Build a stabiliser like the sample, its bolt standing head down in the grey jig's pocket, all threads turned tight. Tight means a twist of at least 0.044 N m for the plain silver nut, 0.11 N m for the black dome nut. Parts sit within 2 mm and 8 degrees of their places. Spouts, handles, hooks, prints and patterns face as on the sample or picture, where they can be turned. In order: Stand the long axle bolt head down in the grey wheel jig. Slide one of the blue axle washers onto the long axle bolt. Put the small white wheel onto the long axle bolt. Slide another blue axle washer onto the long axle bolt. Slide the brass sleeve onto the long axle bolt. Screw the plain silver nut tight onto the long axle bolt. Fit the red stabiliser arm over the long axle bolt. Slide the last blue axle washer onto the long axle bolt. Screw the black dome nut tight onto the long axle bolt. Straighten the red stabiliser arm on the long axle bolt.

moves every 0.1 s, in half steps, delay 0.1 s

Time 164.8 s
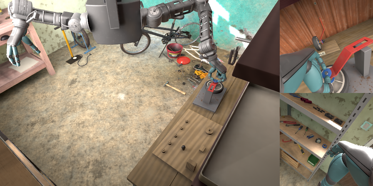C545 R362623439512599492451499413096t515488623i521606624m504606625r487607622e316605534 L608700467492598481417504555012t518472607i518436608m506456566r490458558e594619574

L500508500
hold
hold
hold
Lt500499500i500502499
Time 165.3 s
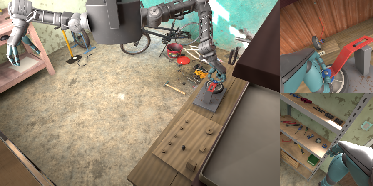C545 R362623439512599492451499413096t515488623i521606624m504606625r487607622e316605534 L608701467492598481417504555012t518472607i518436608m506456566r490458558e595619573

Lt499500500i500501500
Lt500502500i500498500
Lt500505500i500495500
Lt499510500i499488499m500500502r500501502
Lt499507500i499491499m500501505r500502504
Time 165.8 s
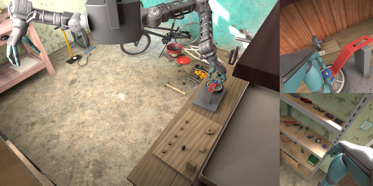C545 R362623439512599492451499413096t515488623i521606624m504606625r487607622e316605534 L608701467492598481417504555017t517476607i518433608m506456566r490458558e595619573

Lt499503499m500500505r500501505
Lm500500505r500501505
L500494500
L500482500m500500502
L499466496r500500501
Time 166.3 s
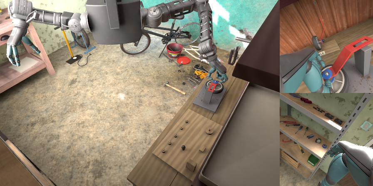C545 R362623439512599492451499413096t515488623i521606624m504606625r487607622e316605534 L608700467492598481417504555025t516481606i517425607m506456573r490460565e594619574

L493450487m500500501
L488452480
L488466480
L491482486
L494492494
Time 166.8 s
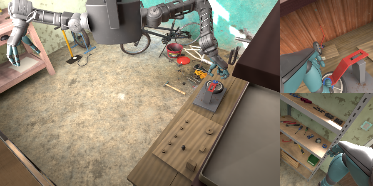C545 R362623439512599492451499413096t515488623i521606624m504606625r487607622e316605534 L606689463493598481417504555025t516481606i517425607m506456574r490460566e594618574

hold
L500500500
hold
Lt500500501i499499502m500500501
Lt501504509i500493511m499500512
Lt501514516i502481517m499491532
Lt500525515i505475513m499462546
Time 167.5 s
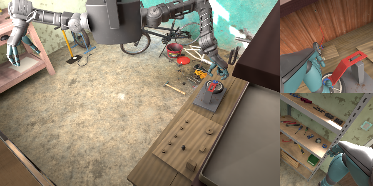C545 R362623439512599492451499413096t515488623i521606624m504606625r487607622e316605534 L605689463492598481417504555030t517483612i516420615m505457582r490460566e594618573

Lt499525508i505481505m501441537
Lt500517502i505492501m501455518
Lt499507500i503496500m501473502
Lt499503499m501489499
hold
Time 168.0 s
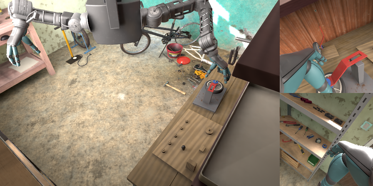C545 R362623439512599492451499413096t515488623i521606624m504606625r487607622e316605534 L605689463492598481417504555096t516511624i523395625m506399625r490460566e594618573

L500492500t499488501i501512501m500512500
L500480500503500500500t499483501m500512500e500508503
L493466487t499485501i500511500m500512500
L478456468504502499500t500488500i500509499m500512500
L462462447504504499500t500487500i500510500m500512500
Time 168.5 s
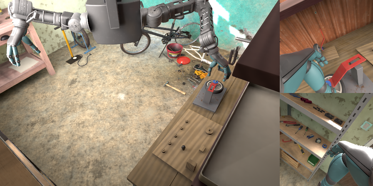C545 R362623439512599492451499413096t515488623i521606624m504606625r487607622e316605534 L604684461493598483417503555072t515495624i524409626m506408625r490460566e595620573

L448482427504504499500t500487500i500511500m500512500
L439496416504502499500t500489500i500512500m500512500
L437500412503502497500t500491500i500512500m500512500
L439500414503502497500t500499500i500505500m500504500
L440502415506502497500t500496499i500502499m500502499r500500499
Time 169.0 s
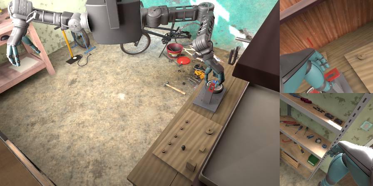C545 R362623439512599492451499413096t515488623i521606624m504606625r487607622e316605534 L590680441494599487418503558037t515479625i524427626m506428625r490460566e599628552

L437504415504504499500t500498500i500505500m500503500r500500501
L437510415503504497500t500497500i500505500
L439518416503502497500t500497500r500500501
L439524416504502499500t500496499m500502499r500500499e461528399
L440530418504502499500t500501500m500501500r500500499
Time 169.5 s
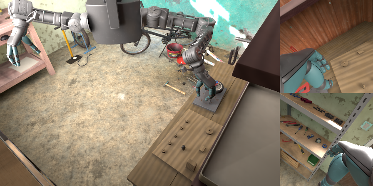C545 R362623439512599492451499413096t515488623i521606624m504606625r487607622e316605534 L574683418495599491420502560029t515475624i524432625m506431625r490460566e594638524

L443532418503502497500t500497500i500502500m500502500
L442534419503502497500t501493499i499504499m500504499r500500497
L442534419503504497500t500500501i500499500m500499500r500500501
L442534419503504497500i500498500r500500501
L442532419503502497500t500504501
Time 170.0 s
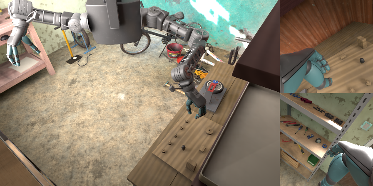C545 R362623439512599492451499413096t515488623i521606624m504606625r487607622e316605534 L558692396497600495421501562024t515472624i523433625m506433625r490460565e579645500

L439532419503502497500e415506427
L442534419503502497500e405502428
L443532420503502497500e397500437
L445532425501502499500
L456528439501502499500
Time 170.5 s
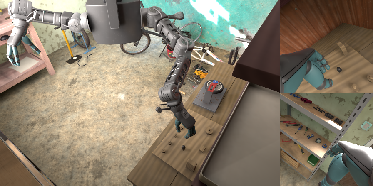C545 R362623439512599492451499413096t515488623i521606624m504606625r487607622e316605534 L543701375499600499423500563028t515474625i524432625m506431625r490460566e555647480

L474522461501502499500
L488514480
hold
hold
hold
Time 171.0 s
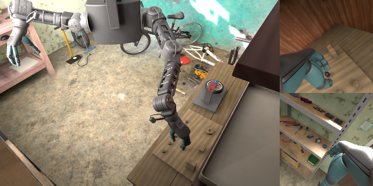C545 R362623439512599492451499413096t515488623i521606624m504606625r487607622e316605534 L538705368500600500423500564028t515474625i524432625m506431625r490460566e537647473

hold
L510506498
L520512497500498500500
L530518495500496500500
L532524495500494500500
L525528497
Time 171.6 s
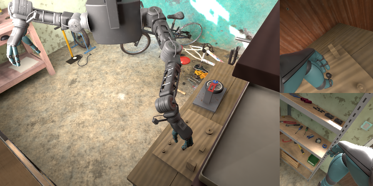C545 R362623439512599492451499413096t515488623i521606624m504606625r487607622e316605534 L542707367500600500422500563028t515474625i524432625m506431625r490460566e536647473

L513528498
L504524499
L501518499
L500510500
L500504500
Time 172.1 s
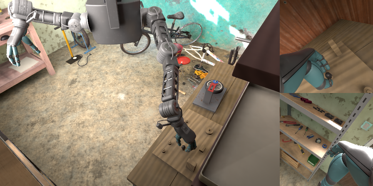C545 R362623439512599492451499413096t515488623i521606624m504606625r487607622e316605534 L545714367500600500421500561028t515474625i524432625m506431625r490460566e531649472

hold
hold
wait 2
Lt500493500i500504500m500505500
hold
Li500504500m500505500
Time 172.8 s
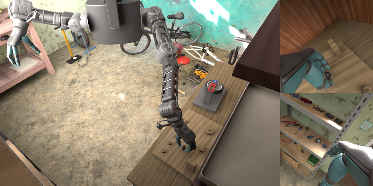C545 R362623439512599492451499413096t515488623i521606624m504606625r487607622e316605534 L545714366500600500421500562026t515473625i524432625m506432625r490460566e530649472

Lt500495499i500504500m500505500
Lt500495500i500504500m500505500
Li500504500m500505500
Lt499501500i500505500m500499500
Li500505500
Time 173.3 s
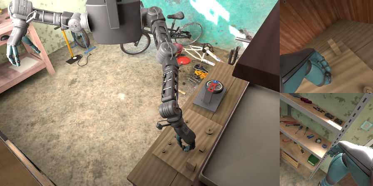C545 R362623439512599492451499413096t515488623i521606624m504606625r487607622e316605534 L545714366500600500421500562013t516467625i524439625m506439626r490460566e530649472

Lt500493498i500501500m500503499
Lt501488497i499500499m500505498r500500497
Lt501492498i500498499m500504499
Li500500499r500500497
Lt500493498i500502499m500505498r500500497
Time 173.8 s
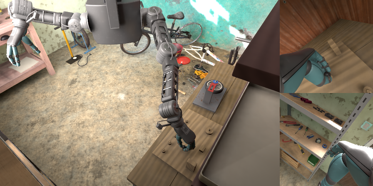C545 R362623439512599492451499413096t515488623i521606624m504606625r487607622e316605534 L545714367500600500421500562011t516465624i524440625m507438626r490460564e530649472

Lt500494499i500501500
Lt500495499r500499498
L500494500t500493498
L500484500i499501500r500499499
L504474504r500499499
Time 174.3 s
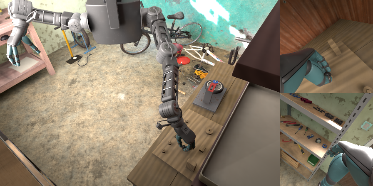C545 R362623439512599492451499413096t515488623i521606624m504606625r487607622e316605534 L545714367500600500421500561011t516465625i524440625m507439626r490459560e531649472

L512468514i499502499
L520466531
L531466552e608498537
L541466567500498500500t499493498i500502500r500500499e614492549
L548464577t499492498m499506498e610490559
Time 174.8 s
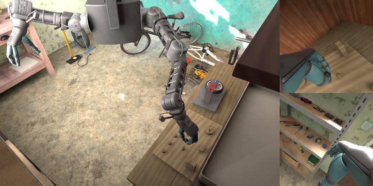C545 R362623439512599492451499413096t515488623i521606624m504606625r487607622e316605534 L549706373500600500421500561011t516465625i523440625m507438626r490458559e549648477

L550462584t499491498r500500498e602490564
L551458585t499491497i500503499r500499498
L551458585
L553456584501498501500r500499499
L551458585
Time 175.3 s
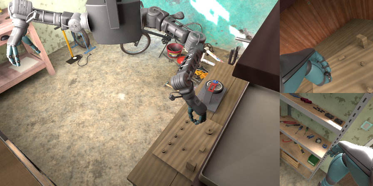C545 R362623439512599492451499413096t515488623i521606624m504606625r487607622e316605534 L562695394500600499421501561010t516464624i524441625m506438626r490457557e575645495

L551458585
L553458584
L553460584
L553466587503498500500
L556476589t498495499i499501500
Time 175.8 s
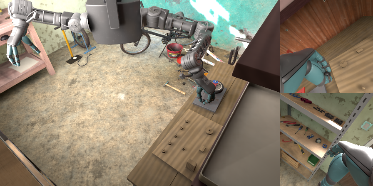C545 R362623439512599492451499413096t515488623i521606624m504606625r487607622e316605534 L576684417500600499420500560010t516464624i524441625m506438626r490457556e591640517

L556486589r500501501
L556494592
L556500592500498500500t499493498m500505498
L557500591
L556502592
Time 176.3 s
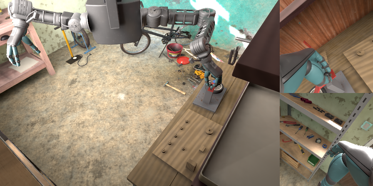C545 R362623439512599492451499413096t515488623i521606624m504606625r487607622e316605534 L590680442501600500419501559011t515465625i523441625m506439626r490458557e598631544

L556500592e491462602
L553508587e485472594
L541532564501498501500e487480568
L526554542
L512552520
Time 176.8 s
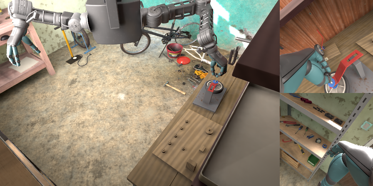C545 R362623439512599492451499413096t515488623i521606624m504606625r487607622e316605534 L604683464500600500419500558010t515465625i523441625m506439626r490458557e596622568

L504538507
L501518499
hold
L500500500
hold
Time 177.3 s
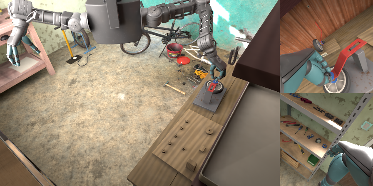C545 R362623439512599492451499413096t515488623i521606624m504606625r487607622e316605534 L605691467500600501419500558010t515465625i523441625m506439626r490458557e596621569

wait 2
L503504497
L506510497
L507510498
L507508498
L504508499
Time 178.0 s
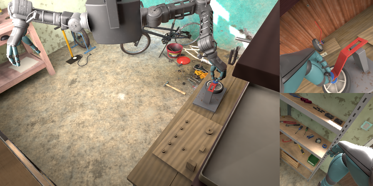C545 R362623439512599492451499413096t515488623i521606624m504606625r487607622e316605534 L606693467500600501419500558010t515465625i523441625m506439626r490458557e596621569

L503508500
L501508501
L500510500
hold
hold
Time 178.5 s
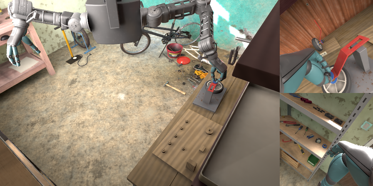C545 R362623439512599492451499413096t515488623i521606624m504606625r487607622e316605534 L607695467500600501419500558010t515465625i523441625m506439626r490458557e596621568

Lr500500501
Lt499492498i500502499m500506498
L500502500500502500500t499489497i500503499m500507497r500500499
L500502500499518501500m500508497
L499502501499538501500t500488496i500503499r500499498
L500502503500556500500
L499504501500568500500t499489496
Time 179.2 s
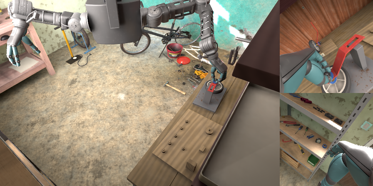C545 R362623439512599492451499413096t515488623i521606624m504606625r487607622e316605534 L607695467500600500427500569009t516465625i524442625m506439626r490457557e596620571

L499502501500572500500
L500502503500566500500
L500502500499562501500
L500502500499560501500
L500502500499560501500
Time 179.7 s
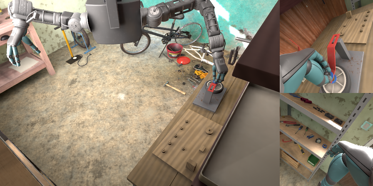C545 R362623439512599492451499413096t515488623i521606624m504606625r487607622e316605534 L607695467500600500479500598009t516464624i524442625m506439625r490457556e594616574

L500500500500562500500
L500500500501566501500
L499500499500570503500
L500500500499580501500
L500500500499594499500
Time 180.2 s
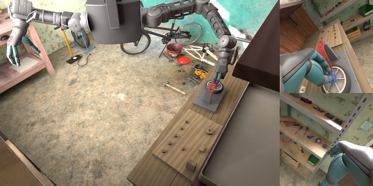C545 R362623439512599492451499413096t515488623i521606624m504606625r487607622e316605534 L608695467500600501536500593009t516465624i524442625m506439625r490457556e596622570

L501500499499604499500
L503500497500610500500
L503500497500612500500
L503500497500610500500
L503500497500592500500
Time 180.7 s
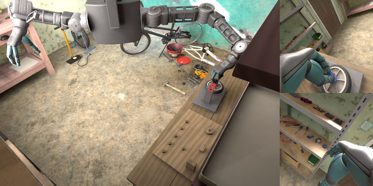C545 R362623439512599492451499413096t515488623i521606624m504606625r487607622e316605534 L608695467500600500596500526009t516465624i524442625m506439626r490457556e599630549

L501500499501568499500
L501500499501540499500
L501500499501516499500
Lt498493498i499501499m500506497
hold
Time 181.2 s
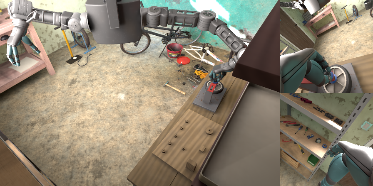C545 R362623439512599492451499413096t515488623i521606624m504606625r487607622e316605534 L608695467499600500596501473009t516464624i524442625m506439626r490457556e597634535

L500500500
L500500500500494500500t499496499i500501500m500503499
L500498500500484500500t500500499i501500500m500500501
L500498500500484500500t500502500i500498500m500498500
L501498501t500504500i500496500m500496500
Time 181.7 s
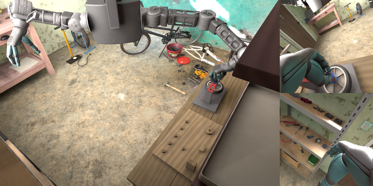C545 R362623439512599492451499413096t515488623i521606624m504606625r487607622e316605534 L608695467500600500598500480012t516466624i524441625m506438626r490457556e597633536

L500498500500492500500t500507500i500493500m500494499r500501503
L500496500500484500500t499506500i500494501m500496500r500501505
L499498501500456500500i500497501m500499500r500501505
L499498501501420499500t499501500r500501505
L499498504501396499500r500501504
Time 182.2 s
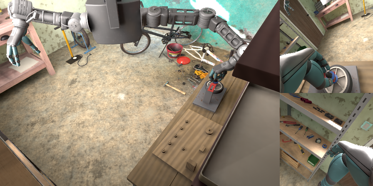C545 R362623439512599492451499413096t515488623i521606624m504606625r487607622e316605534 L608695466500600500600500505025t515473624i524434625m506433626r490458561e598632541

L497498503500386500500r500502504e499472610
L496500501499386501500
L496500501499392501500
L497500503500402500500
L497500500499418499500
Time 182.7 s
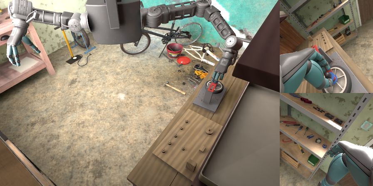C545 R362623439512599492451499413096t515488623i521606624m504606625r487607622e316605534 L608694467500600501550499587024t515473624i524434626m506433626r490460566e597625566

L499500499500430500500
L499502499500434500500e490470519
L500502500500438500500
L497500500499440501500
L500500500500442500500e497492503
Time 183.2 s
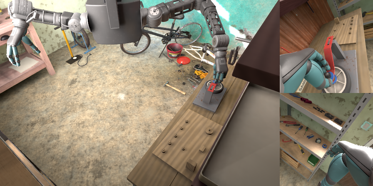C545 R362623439512599492451499413096t515488623i521606624m504606625r487607622e316605534 L607694467500600501489499599024t515473624i524434626m506434626r490460566e594616574

L500500497500442500500e503524506
L500500497500434500500e507542501
L500498497499422499500
L503498497500412497500
L503500497501400499500
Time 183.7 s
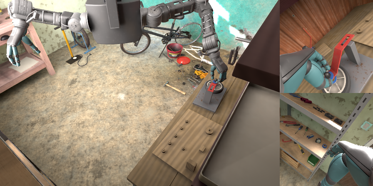C545 R362623439512599492451499413096t515488623i521606624m504606625r487607622e316605534 L607694467500600500434500575024t515473624i524434626m506434626r490460566e595620574

L503500497500388500500
L503500497500382500500
L500500497501382499500
L499502499503384500500
L499506499503390500500
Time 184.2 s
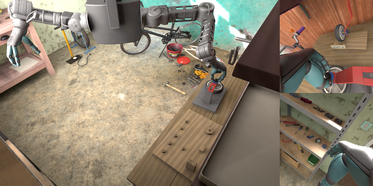C545 R362623439512599492451499413096t515488623i521606624m504606625r487607622e316605534 L607694466500600499402500482024t515473624i524434626m506434626r490460566e599628552

L500508500503412500500
L500506500503438500500
L500504500501468501500
L500502500501488501500
L500502500500498500500
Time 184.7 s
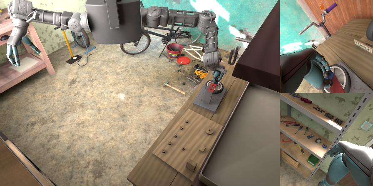C545 R362623439512599492451499413096t515488623i521606624m504606625r487607622e316605534 L608695466500600500429500430024t515473624i524434626m506434626r490460566e597635536

hold
Lt500495500i500505500m500506500
Lt500495500
Lt500495500i500506500m500506500
Lt500495500i500506500m500501499
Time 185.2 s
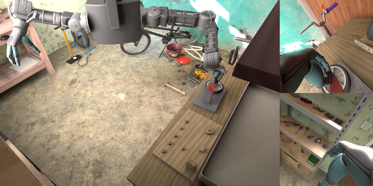C545 R362623439512599492451499413096t515488623i521606624m504606625r487607622e316605534 L608695466500600500429500430016t515469624i524438626m507438626r490460566e597635536

Lt500496500i500505500
Lt500499500i500501500m500503499
Lt500496498i499502498m500506498
Lt501491497i499504498m499508498r500500497
L500500500500502500500
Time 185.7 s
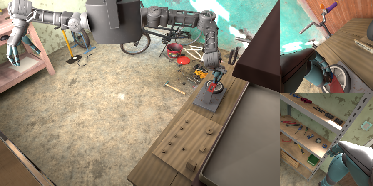C545 R362623439512599492451499413096t515488623i521606624m504606625r487607622e316605534 L608695466500600500429500430011t515467624i524442625m507439625r490460566e597635536

L500500500500518500500t501493498i499502499m499505498r500500497
L499500501500538500500m500505498r500500497
L499500501500568500500t500493498
L499498501500594500500r500500497
L499500504500610500500e506468595
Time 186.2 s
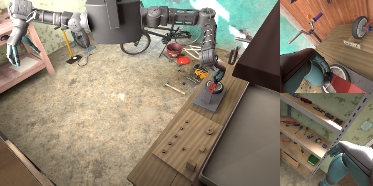C545 R362623439512599492451499413096t515488623i521606624m504606625r487607622e316605534 L607695466500600500408500461010t516466624i523442625m506440625r490460561e598633542

L499500504499616501500t498492497i500504499r500499497
L499498504499616501500t498491497m500505498e489466609
L499500504499616501500t498490497i500505499m500506498r500499498
L499500501499608501500r500499499
L500500503499598501500i499504499r500499499
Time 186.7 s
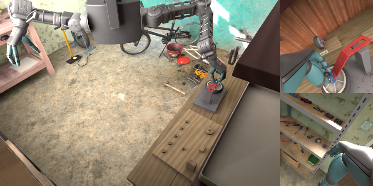C545 R362623439512599492451499413096t515488623i521606624m504606625r487607622e316605534 L607695467500600501421500561010t516466624i524443625m506440626r490459557e597624567

L501500501499586501500m500507497r500499499e486460529
L501500501499572501500
L501500501499562501500
L501500501499556501500t499492497i499502499m500506497r500499500
L503500500500556500500
